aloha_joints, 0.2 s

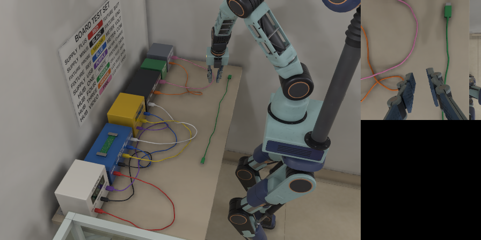R joints -12 33 -52 128 42 25 4, 366 -264 96, 7 -23 -97, -96 -27 -1, 25. Torso joints 358. Base. Camera 165 1074 1074, 19 -70 -68, -96 -27 0
[-0.217, 0.579, -0.913, 2.226, 0.742, 0.442, 0.070, 0.18, 0.358, 0.000, 0.000, 0.000]

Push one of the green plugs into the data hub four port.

[-0.045, 0.633, -0.885, 2.151, 0.754, 0.474, 0.047, 0.18, 0.358, 0.000, 0.000, 0.000]
